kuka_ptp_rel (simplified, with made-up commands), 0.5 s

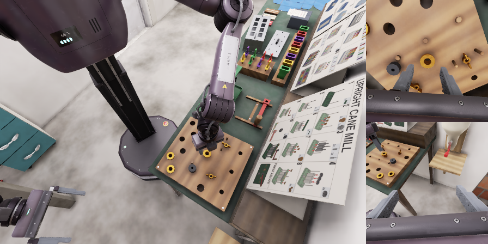R joints 49 87 -88 106 -10 23 55, 462 -284 213, 47 67 -57, 82 -57 0, 110. L joints 64 40 -95 85 -63 -19 -60, 470 196 75, 4 -1 -100, 19 98 -1, 49. Torso joints 831. Base. Camera 680 18 766, -47 20 -86, 53 84 -9

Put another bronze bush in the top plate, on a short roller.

L: PTP_REL {A1 -0.88, A2 -2.17, A3 -0.51, A4 -3.83, A5 0.20, A6 0.95, A7 -1.06}
